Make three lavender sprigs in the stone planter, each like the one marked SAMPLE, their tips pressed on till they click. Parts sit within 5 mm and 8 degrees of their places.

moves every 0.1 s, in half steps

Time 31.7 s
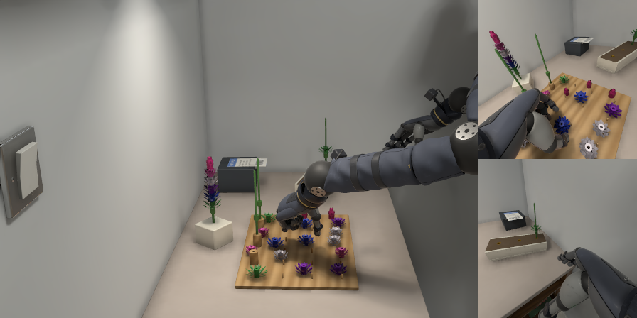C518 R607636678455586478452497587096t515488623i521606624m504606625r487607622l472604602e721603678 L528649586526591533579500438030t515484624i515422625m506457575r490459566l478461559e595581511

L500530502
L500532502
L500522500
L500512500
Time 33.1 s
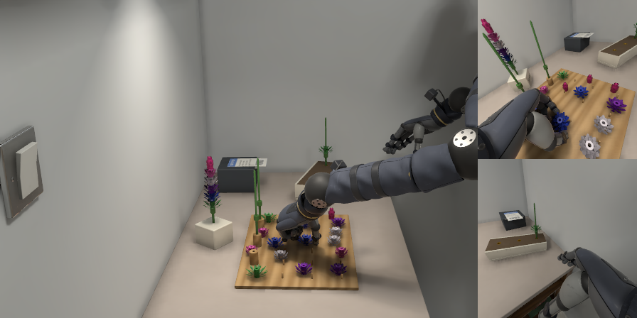C518 R607636678455586478452497587096t515488623i521606624m504606625r487607622l472604602e721603678 L528656586526591533579500438022t515479624i515429625m506457574r490459565l478461559e596585514

Lt501488498i501511498
Li501510498m500500497r500500497
Lt501488498i501511498m500500497r500500497l501499498
Lt501489498m500500497l501499498
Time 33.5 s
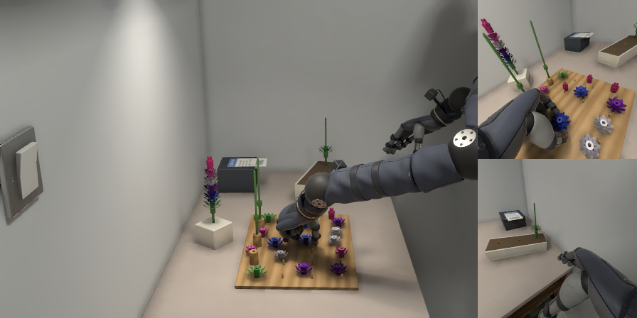C518 R607636678455586478452497587096t515488623i521606624m504606625r487607622l472604602e721603678 L528656586526591533579500438020t515478624i515429625m506457570r490460561l479460555e596585514

Lm500500497r500500497l500500498
L500496500m500500497l500500498
L500474500m500500497r500499497l500500498
L501450504
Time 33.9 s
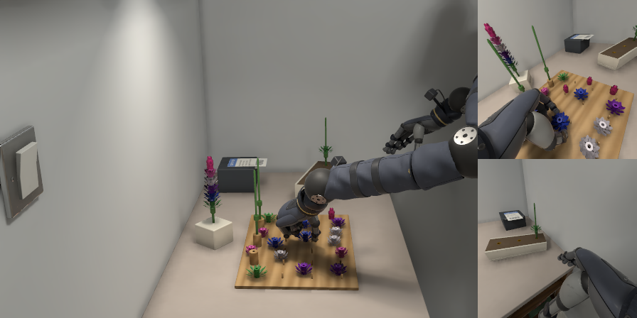C518 R607636678455586478452497587096t515488623i521606624m504606625r487607622l472604602e721603678 L528652586526591533579500438020t515478624i515429625m506456566r490459558l479460553e595584513

L504428520m500500497r500499498l500499498
L509416541
L516422562
L520436580m500499499r499499499l500499499
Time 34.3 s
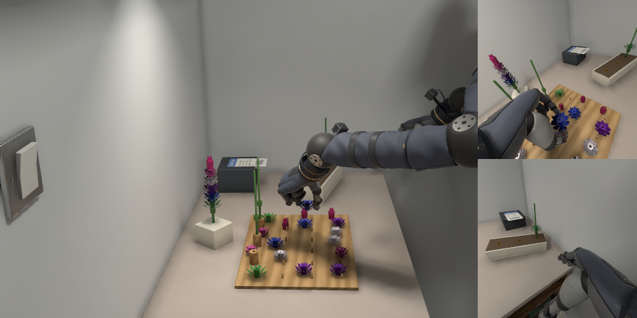C518 R607636678455586478452497587096t515488623i521606624m504606625r487607622l472604602e721603678 L530635597526591533579500438020t515478624i515429625m507456563r490459557l478459551e593578510

L522444589
L522446589
L522446589
L522448589
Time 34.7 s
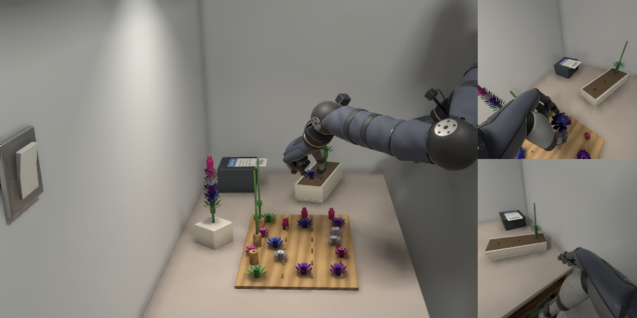C518 R607636678455586478452497587096t515488623i521606624m504606625r487607622l472604602e721603678 L535624616526591533579500438021t515478624i515429625m506456563r490458556l478458551e587581517

L522450589
L520452592
L523456595
L523460595
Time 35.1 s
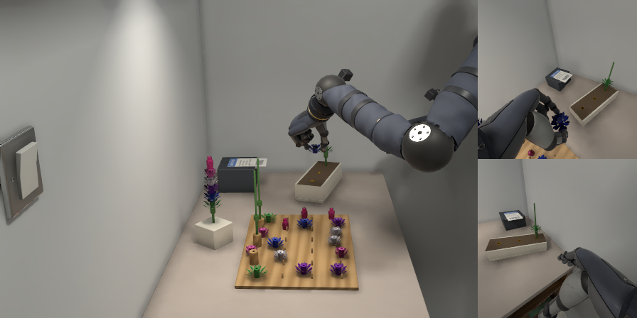C518 R607636678455586478452497587096t515488623i521606624m504606625r487607622l472604602e721603678 L540613637526591533579500438021t515478624i515429625m506456563r490458556l478458551e580587532

L524466597
L524470599
L524474599
L525478601
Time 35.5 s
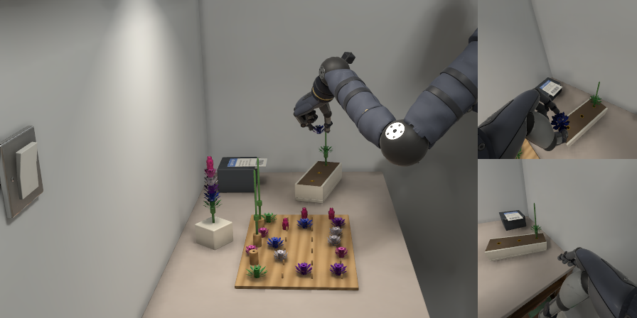C518 R607636678455586478452497587096t515488623i521606624m504606625r487607622l472604602e721603678 L545607659526591533579499438021t515478624i515429625m506456563r490458556l478458551e575590552

L525484601
L525488601e490496592
L525490603e494492592
L525492601e500490592
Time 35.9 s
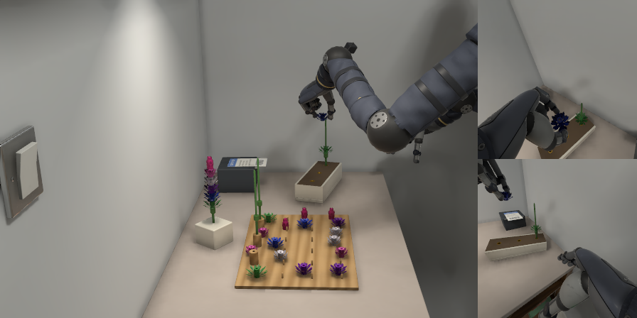C518 R607636678455586478452497587096t515488623i521606624m504606625r487607622l472604602e721603678 L551605681527591533578499438021t515478624i515429625m506456563r490458556l478458551e572589573

L523494593
L520494582
L515500556
L509506531
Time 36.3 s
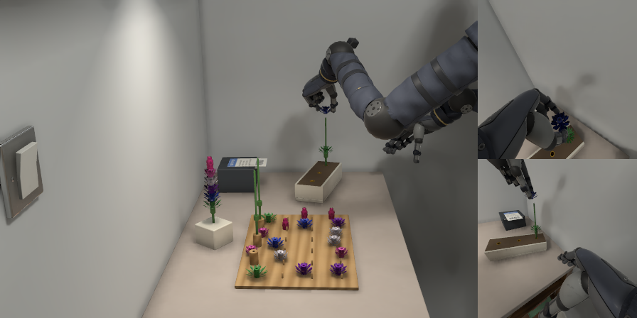C518 R607636679455586478452497587096t515488623i521606624m504606625r487607622l472604602e721603678 L555604697526591532579499438021t515478624i515429625m506456563r490458556l478458551e574587589

L503506512
hold
hold
hold
L500506500
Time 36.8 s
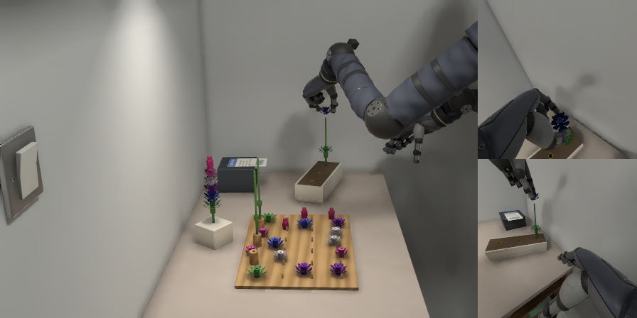C518 R607636678455586478452497587096t515488623i521606624m504606625r487607622l472604602e721603678 L555605698526591533579500438021t515478624i515429625m506456563r490458556l478458551e574587591

L500514500
L502520500
L500522500
L500522498
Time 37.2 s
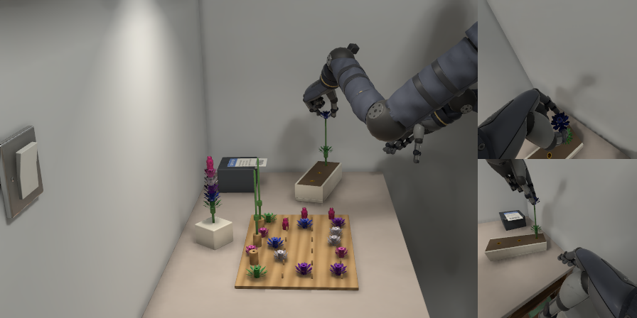C518 R607636678455586478452497587096t515488623i521606624m504606625r487607622l472604602e721603678 L555609698526591533579500438021t515478624i515429625m506456563r490458556l478458551e576588590

L500522500
L500528500
L500538500
L500546500
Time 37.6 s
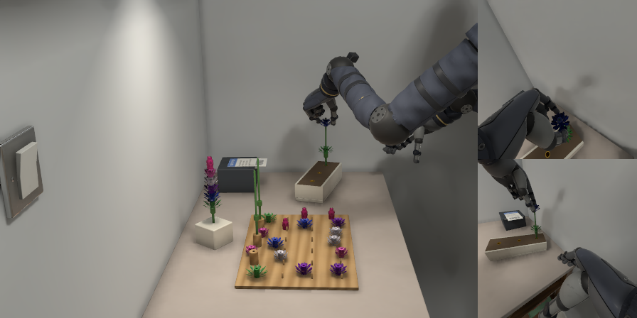C518 R607636678455586478452497587096t515488623i521606624m504606625r487607622l472604602e721603678 L555614698526591533579500438021t515478624i515429625m506456563r490458556l478458551e577591589

L500548500
L500548500
L502548500
L500540500
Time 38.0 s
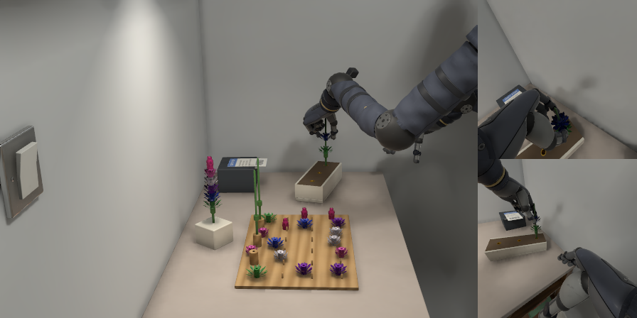C518 R607636678455586478452497587096t515488623i521606624m504606625r487607622l472604602e721603678 L555626698526591533579499438021t515478624i515429625m506456563r490458556l478458551e580594589

L500530500t500492498i501509498r500499500e503504497
L500516500t500497500i500503500
Lt500501500i500499500r500501500
L500500498t500502500i500498500r500501500
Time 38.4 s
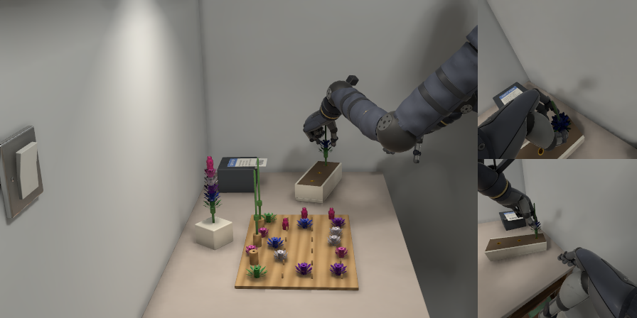C518 R607636678455586478452497587096t515488623i521606624m504606625r487607622l472604602e721603678 L555630698526591533579500438022t515479624i514428626m506456563r490457556l478458551e581594588

Lt500503500i500497500
Lt500503500i500497500
L500500500t500502500i500497500m500501502r500500502l500501501
Lm500501506r500500504l500501503
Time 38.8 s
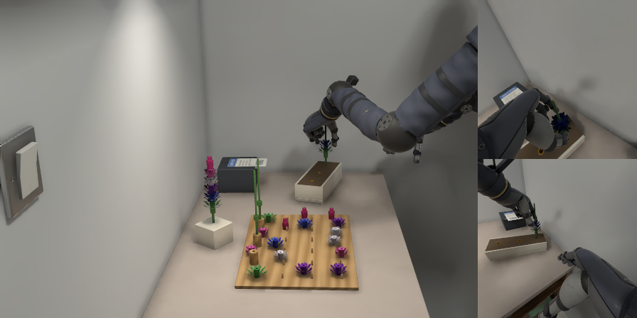C518 R607636678455586478452497587096t515488623i521606624m504606625r487607622l472604602e721603678 L555630698526591533579500438027t515482624i514424626m506456563r490458557l478458551e581594588

Lr500503504l501502506
Lm500500506r500501506l500501504
Lm500500506l500500502
Lr500499503l500500502
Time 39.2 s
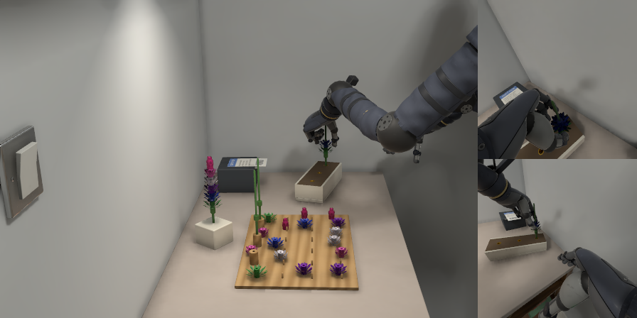C518 R607636678455586478452497587096t515488623i521606624m504606625r487607622l472604602e721603678 L555630698526591533579500438027t515482624i514424625m506457572r490460563l478460556e581594588

Lr500500502
L500496500r500500502
L500478500l501500501
L500452498r500500501l501500501
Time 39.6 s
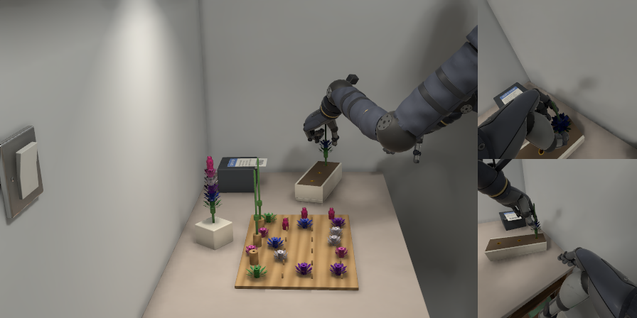C518 R607636678455586478452497587096t515488623i521606624m504606625r487607622l472604602e721603678 L555628698526591533579500438027t515482624i515424625m506457574r490460565l478460558e580594588

L497426497
L497412488l500500501
L498430462l500501501
L495462431500502500500
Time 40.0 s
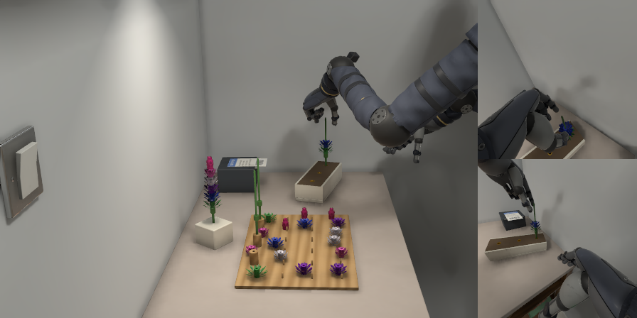C518 R607636679455586478452497587096t515488623i521606624m504606625r487607622l472604602e721603678 L554612694526591533579500438027t515482624i515423625m506457574r490460566l478461559e576591586

L495496411e489510414
L495520403500502500500
L497532402500504498500
L497534404
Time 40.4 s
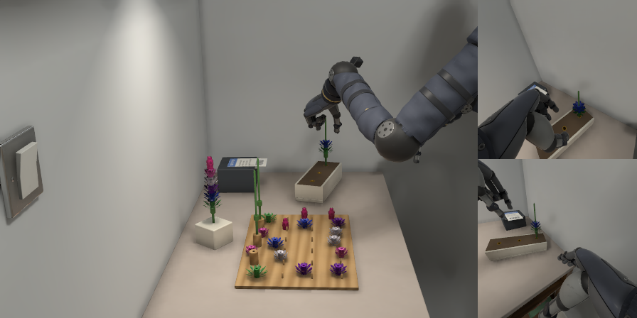C518 R607636678455586478452497587096t515488623i521606624m504606625r487607622l472604602e721603679 L553614673526591533578500437027t515482624i515423625m506457574r490460566l478461559e576594566

L498536406500502500500
L496538407500502500500
L495538405500504500500
L495540405
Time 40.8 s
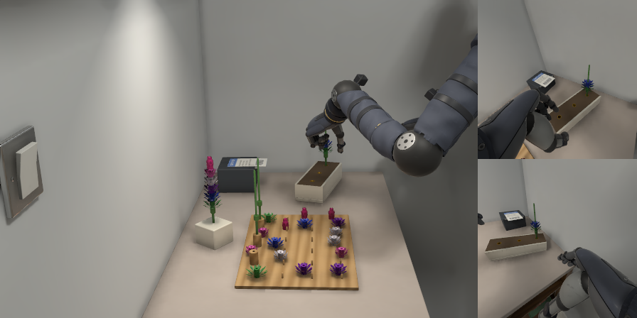C518 R607636678455586478452497587096t515488623i521606624m504606625r487607622l472604602e721603679 L552623652527591532577500436027t515482624i515423625m506457574r490460566l478461559e581594545

L496542407
L496542409500502498500
L497544411e523464421
L497546411500504500500
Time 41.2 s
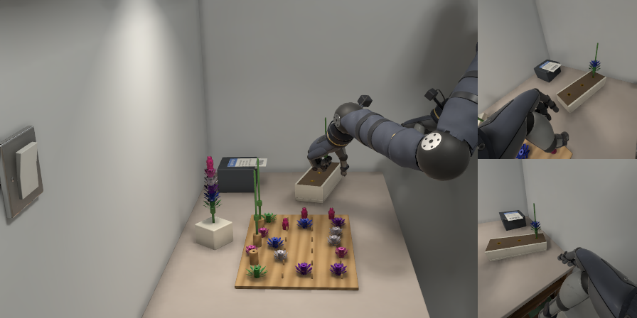C518 R607636678455586478452497587096t515488623i521606624m504606625r487607622l472604602e721603679 L551632632528591532576500435027t515482624i515423625m506457574r490460566l478461559e587588526

L496546409
L497546411
L496550427500502500500
L498552445
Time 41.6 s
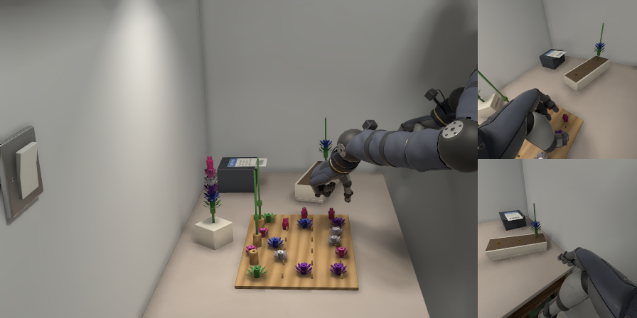C518 R607636678455586478452497587096t515488623i521606624m504606625r487607622l472604602e721603679 L551642613528591532574501433027t515482624i515423625m506457574r490460566l478461559e592581513

L497544470
L500532492
hold
L500504502
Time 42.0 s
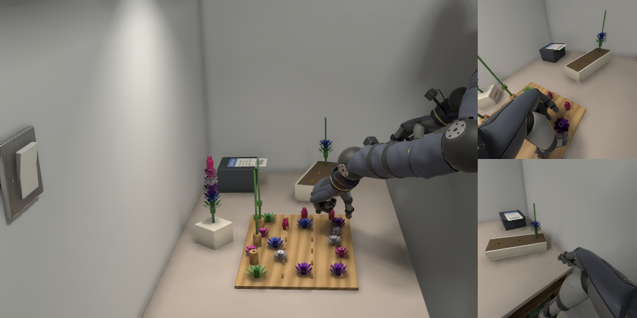C518 R607636678455586478452497587096t515488623i521606624m504606625r487607622l472604602e721603678 L551650610528591532574500433027t515482624i515423625m506457574r490460566l478461559e593581512

hold
hold
L500514498
L500530498
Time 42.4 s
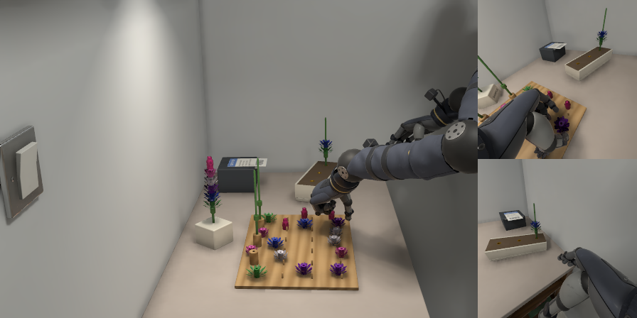C518 R607636678455586478452497587096t515488623i521606624m504606625r487607622l472604602e721603678 L550652609528591531574500433027t515482624i515423625m506457574r490460566l478461559e593581513

L500530500
L500522500
L500512500
hold
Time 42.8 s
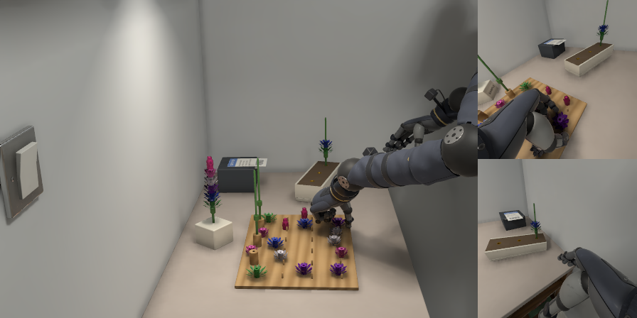C518 R607636678455586478452497587096t515488623i521606624m504606625r487607622l472604602e721603678 L550656609528591532574500433027t515482624i515423625m506457574r490460566l478461559e594583514

hold
Lt500496500i500505500
Lt500495500i500506500
Li500506500
Lt500496500i500506500
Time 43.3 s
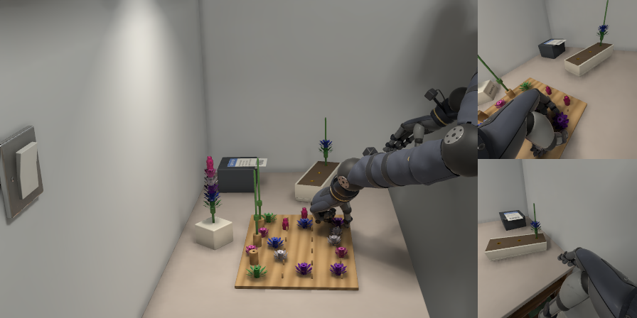C518 R607636678455586478452497587096t515488623i521606624m504606625r487607622l472604602e721603678 L550656609528591532574500433021t515478624i515429626m507457574r490460566l478461559e594583514

Lt500496500
Lt501498500i501504499
Lt501494499i502508498m500500498r500500498l501499498
Lt501489498i502512497m500500497r500500497
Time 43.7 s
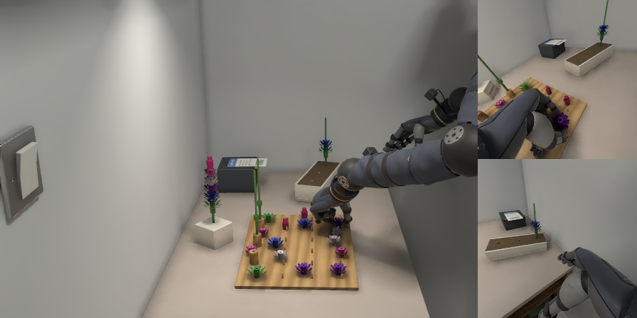C518 R607636678455586478452497587096t515488623i521606624m504606625r487607622l472604602e721603678 L550656609528591532574500433019t515478625i516431625m507457573r490460565l479461558e594583514

Lm500500497r500500497l501500497
Lt501487497m500500497r500500497l500500498
Lm500500497r500500497l500500498
Li501511497m500500497r500500497l500500498
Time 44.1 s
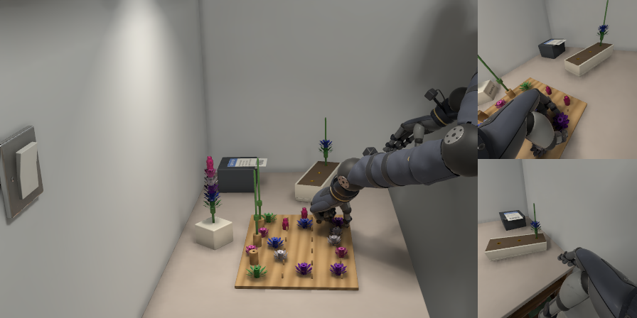C518 R607636678455586478452497587096t515488623i521606624m504606625r487607622l472604602e721603678 L550656609528591532574500433018t515477624i515431625m507457569r490460561l479460555e594583514

hold
L500496500t501489498m500500497r500499497l501499498
L500476500
L501450504m500500497r500499497l500499498
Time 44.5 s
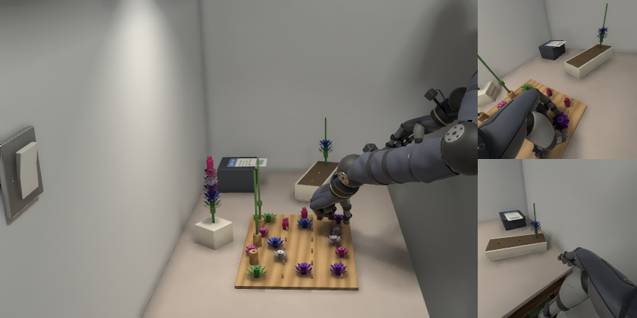C518 R607636678455586478452497587096t515488623i521606624m504606625r487607622l472604602e721603678 L550652609528591531574500433018t515477624i515431625m507457565r490459558l479459553e593583514

L502426518
L502414534
L502418557500498500500m500499499r499499499l500499499
L502426575
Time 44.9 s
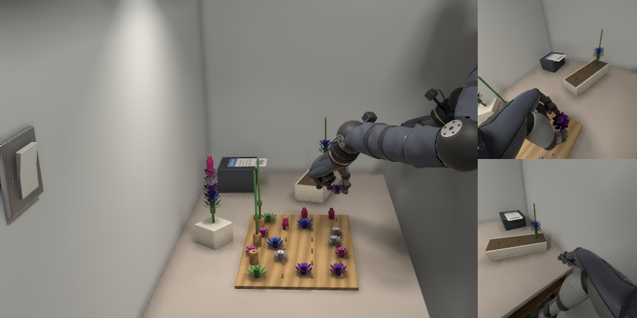C518 R607636678455586478452497587096t515488623i521606624m504606625r487607622l472604602e721603678 L551635619527591532575501434019t515477624i515431625m507456563r490458557l478459551e591581514

L504434583
L504436583500498500500
L505436585
L503440585500498500500
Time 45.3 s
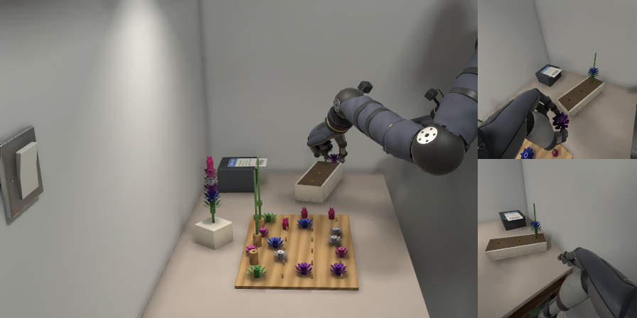C518 R607636678455586478452497587096t515488623i521606624m504606625r487607622l472604602e721603678 L552620638527591532576501435019t515477624i515431625m507456563r490458556l478458551e584587528

L503444589
L506450591500498500500
L505456595
L505460597500498500500e467500600
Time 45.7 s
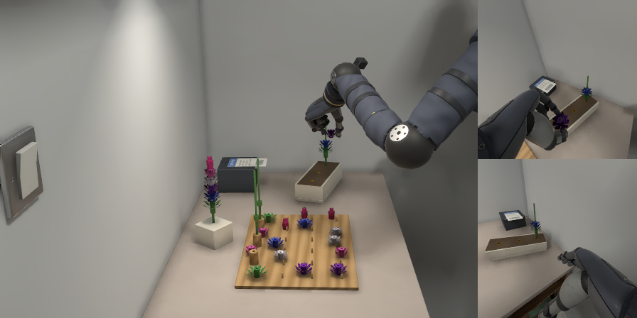C518 R607636678455586478452497587096t515488623i521606624m504606625r487607622l472604602e721603678 L553610658527591532577500436019t515477624i515431625m507456563r490458556l478458551e576590548

L506468601
L504476602500496500500
L505484603
L506488601
